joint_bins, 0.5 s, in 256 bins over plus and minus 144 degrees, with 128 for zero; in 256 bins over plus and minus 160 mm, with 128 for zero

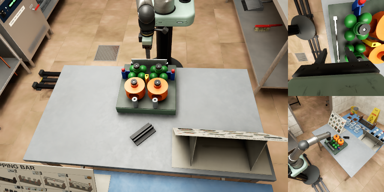R joints 37 36 44 95 -28 60 105, 576 -62 175, 0 0 -100, 100 0 0, 60. Torso joints 558. Base. Camera 1369 43 912, -56 -11 -82, -10 99 -7

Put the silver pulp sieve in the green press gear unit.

133 121 132 131 132 131 126 140 128 128 128 128
